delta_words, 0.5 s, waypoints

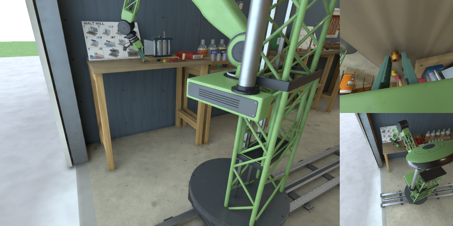R -176 201 1378, 40 89 20, -44 0 90, 26. Base. Camera 1018, 0 40 92, 100 -1 0

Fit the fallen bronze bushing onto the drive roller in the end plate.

R right 4 down 3 away 2 tipaway 6 tipright 12 close 26 B500500500
